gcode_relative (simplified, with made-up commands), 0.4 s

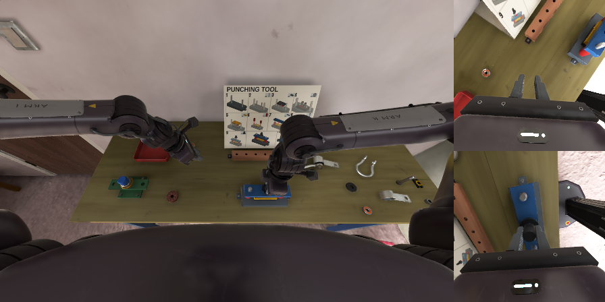R 312 -154 117, 0 0 -100, -99 10 0, 25. L 428 111 153, 21 -37 -90, -87 -49 0, 22. Base. Head 0 57. Camera 125 1 652, 54 0 -84, 0 -100 0

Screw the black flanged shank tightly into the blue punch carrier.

T1 G91 G1 X-0.6 Y0.0 Z-0.2 A-0.1 B-0.2 C-46.9 S0.0
